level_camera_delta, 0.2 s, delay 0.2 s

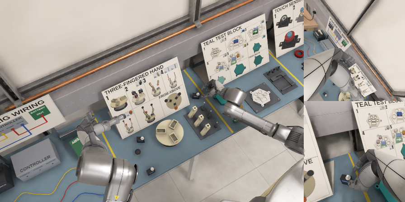R 213 1348 871, -66 74 6, 10 0 100, 17, tips 15 28 134, 17 74 136, 7 47 81, -11 43 72. L -182 777 426, 43 38 82, 86 -44 -25, 104, tips 9 10 133, 25 -112 135, 7 -113 135, -11 -113 131. Camera 1407, -4 85 52, 100 5 0

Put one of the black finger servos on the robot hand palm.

R475521502500500500501t500499500i500500500m500500500r500500500 L499500500
